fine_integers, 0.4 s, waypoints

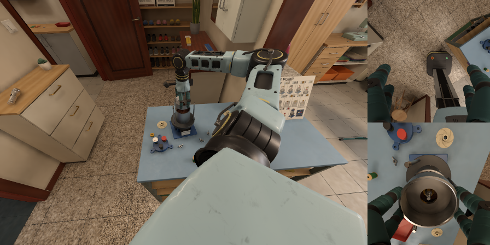R 396 -509 247, 0 0 -100, 74 -67 0, 74, tips 19 -45 131, 19 46 132, -19 46 131, -19 -45 132. L 441 181 560, 0 0 -100, 0 -100 0, 112, tips 19 66 131, 19 -66 131, -19 -66 131, -19 66 131. Base. Head -57 50. Camera 96 -66 697, 35 -54 -77, -83 -55 0
39558,-50935,24704,28688,12760,-5,7446,1924,-4513,13082,1857,4553,13151,-1857,4556,13121,-1857,-4549,13151,44068,18136,56014,-31403,-2,28,11170,1857,6610,13104,1857,-6608,13104,-1857,-6609,13104,-1857,6614,13101,0,0,0,-9881,8697

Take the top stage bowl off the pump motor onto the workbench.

39206,-51091,29060,28707,12764,-17,5954,1876,-2348,12901,1857,1191,12723,-1857,1090,12593,-1857,-1261,12726,44036,18134,56025,-31405,-2,28,11170,1857,6610,13104,1857,-6608,13104,-1857,-6609,13104,-1857,6614,13101,3,-11,-4,-9876,8697
